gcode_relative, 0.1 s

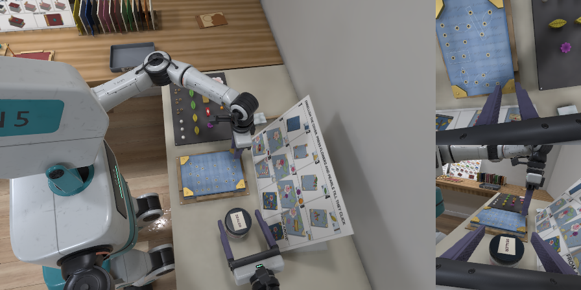R 438 -186 96, 7 95 -31, 100 -7 0, 105. L 530 56 48, 0 0 -100, 19 98 0, 31. Base. Camera 284 -343 898, 20 45 -87, 94 -35 3

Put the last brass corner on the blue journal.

T2 G91 G1 X0.0 Y0.0 Z0.0 A0.0 B0.0 C0.0 S24.8
